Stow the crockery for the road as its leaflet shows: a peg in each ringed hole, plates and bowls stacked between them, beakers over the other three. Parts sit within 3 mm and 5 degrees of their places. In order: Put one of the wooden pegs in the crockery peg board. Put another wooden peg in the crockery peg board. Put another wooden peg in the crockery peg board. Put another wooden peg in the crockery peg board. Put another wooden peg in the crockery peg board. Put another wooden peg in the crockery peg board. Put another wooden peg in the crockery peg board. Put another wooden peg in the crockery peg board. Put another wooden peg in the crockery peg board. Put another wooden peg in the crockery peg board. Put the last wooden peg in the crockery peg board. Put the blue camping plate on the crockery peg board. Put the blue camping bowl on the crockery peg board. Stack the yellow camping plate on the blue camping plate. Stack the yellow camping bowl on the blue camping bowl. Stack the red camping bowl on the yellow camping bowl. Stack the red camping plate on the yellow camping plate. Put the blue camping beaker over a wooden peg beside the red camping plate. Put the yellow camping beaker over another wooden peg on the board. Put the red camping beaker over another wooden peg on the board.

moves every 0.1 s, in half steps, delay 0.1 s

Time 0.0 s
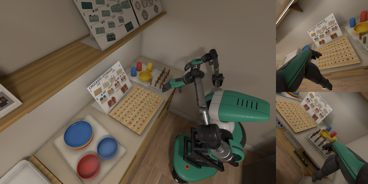C549 R633694481500600501403500526096t515488623i521606624m504606625r487607622l472604602e704714481 L569672401500600500597500474096t515512623i521394624m504394625r487393622l472396602e598661317

hold
R502494499 L502492499
R504480499e486494507 L504478499e500488502
R504464499500500502500e484480508 L507462498500500502500e501472502
R503450497e490462506 L507448498e506458501
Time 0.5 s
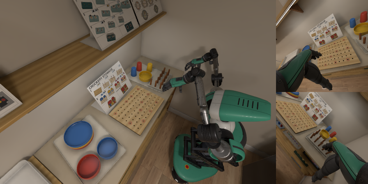C549 R633691481500600500403500526096t515488623i521606624m504606625r487607622l472604602e703714482 L569669401500600500597500474096t515512623i521394624m504394625r487393622l472396602e598660317

R505446497e491452504 L507444498e509456504
R500444498e493448502 L502444500502500500500e511454505
R498450500e500450502 L498452501e512456503
R496458501e504456499 L496460501500500500500e510460502
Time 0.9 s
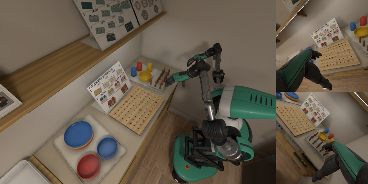C549 R634679481499600501404499526096t515488623i521606624m504606625r487607622l472604602e701704483 L570657400499600501597501474096t515512623i521394624m504394625r487393622l472396602e600650318

R498460501e504458499 L496460499e510462502
R498462500e504460499 L498462500e508462502
R498464500e504460499 L498464500e506464501
R496464499500498500500e502460499 L498466501e506464501
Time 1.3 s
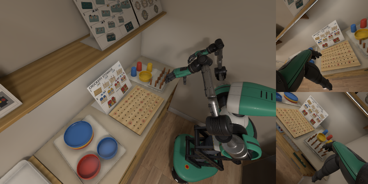C549 R634671481500600501404499527096t515488623i521606624m504606625r487607622l472604602e701695483 L570649401499600500597501474096t515512623i521394624m504394625r487393622l472396602e602642319

R496470501e502466499 L496472501e504466501
R496482501e500480498 L496486501499500498500e499476498
Re498496500 L496498501e496492499
R498502500
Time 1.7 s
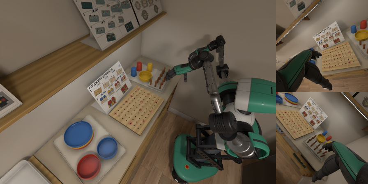C549 R633666481500600501403500526096t515488623i521606624m504606625r487607622l472604602e702688483 L569644401500600500597500474096t515512623i521394624m504394625r487393622l472396602e603635319

hold
R500496500500500500500
L502496499
B501502499
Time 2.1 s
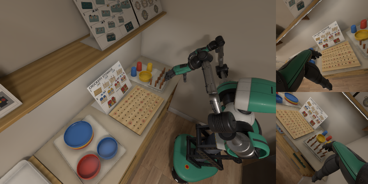C549 R633666481500600501403500526096t515488623i521606624m504606625r487607622l472604602e701689483 L568644401500600500597499474096t515512623i521394624m504394625r487393622l472396602e603636319

B506506495
B513513489
B520521483
B525527478
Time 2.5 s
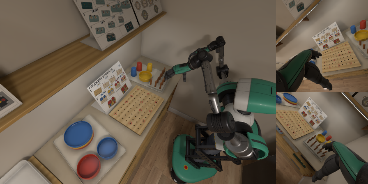C549 R632666480499600500404499528096t515488623i521606624m504606625r487607622l472604602e700688480 L566644401500600500596500472096t515512623i521394624m504394625r487393622l472396602e599635318

B531533473
B536537469
B540541466
B542543465
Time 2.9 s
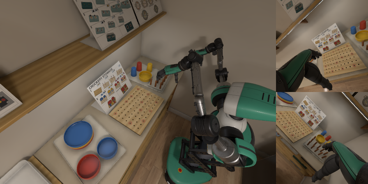C549 R625666473500600501407500536096t515488623i521606624m504606625r487607622l472604602e694688469 L553644400500600500593500464096t515512623i521394624m504394625r487393622l472396602e581635315

B543545463
B543544463
B542543464
B540541466
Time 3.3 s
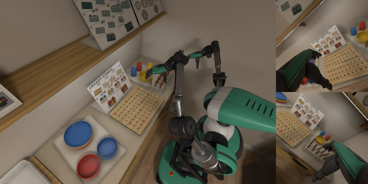C549 R615666465500600501411500546096t515488623i521606624m504606625r487607622l472604602e684688454 L535644400500600500589500455096t515512623i521394624m504394625r487393622l472396602e555635313

B537538469
B532533473
B527528477
B521522482
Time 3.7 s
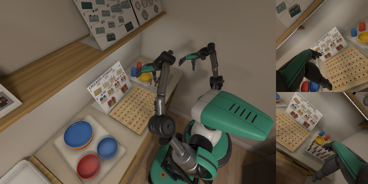C549 R606666460500600501415500553096t515488623i521606624m504606625r487607622l472604602e673688443 L520644402501600500585499447096t515512623i521394624m504394625r487393622l472396602e532635314

B514515488
B506507494
hold
hold
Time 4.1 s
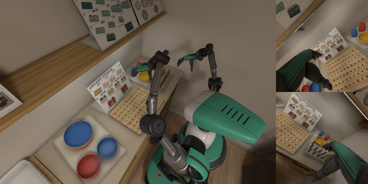C549 R603666458500600501417500556096t515488623i521606624m504606625r487607622l472604602e669688438 L516644403501600500583499445096t515512623i521394624m504394625r487393622l472396602e523635315

hold
hold
hold
hold
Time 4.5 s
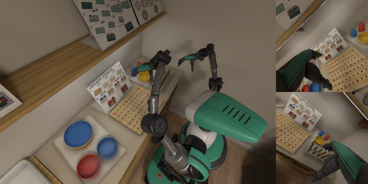C549 R604666459500600501417500556096t515488623i521606624m504606625r487607622l472604602e669688438 L517644403500600500583500445096t515512623i521394624m504394625r487393622l472396602e523635315

hold
hold
hold
hold
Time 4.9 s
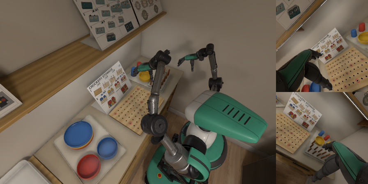C549 R604666459500600501417500556096t515488623i521606624m504606625r487607622l472604602e669688438 L517644403500600500583500445096t515512623i521394624m504394625r487393622l472396602e523635315

hold
Rr500497501
Ri501500500m501500500r500476499l501488505
Ri502500500m502500500r501442481l505457504
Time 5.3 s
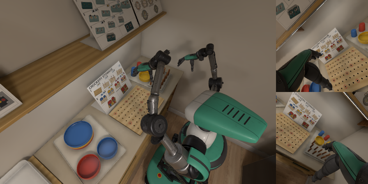C549 R604666459500600501417500556096t515488623i521606624m504606625r487605622l472604602e669688438 L517644403500600500583500445096t515512623i521394624m504394625r487393622l472396602e523635315

Rr502440455l507437481
Ri502500500r502461450l505449456
Rl503477458
Rr501499488
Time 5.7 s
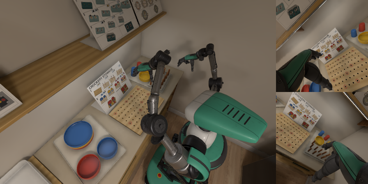C549 R604666459500600501417500556096t515488623i523605624m506606625r489540576l478537576e669688438 L517644403500600500583500445096t515512623i521394624m504394625r487393622l472396602e523635315

Rl500502493
Rr501500498l500501496
Rr500500498l500501497
Rr500500496l501500498e512496495
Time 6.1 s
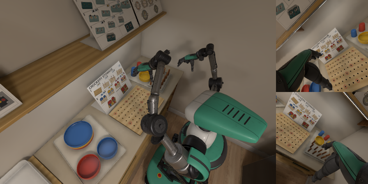C549 R604666459500600501417500556096t515488623i524605624m506606625r490540569l478539561e669688438 L517644403500600500583500445096t515512623i521394624m504394625r487393622l472396602e523635315

hold
R502500500l500500499e512490493
Re512490493
hold
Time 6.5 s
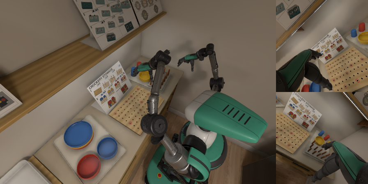C549 R604666459500600501417500556096t515488623i524605624m506606625r490540566l479539560e671687437 L517644404500600500583500445096t515512623i521394624m504394625r487393622l472396602e523635315

Re510494494 Le502502500
R500498500
R500500500500502500500e510492494 Le502502500
Re510492494
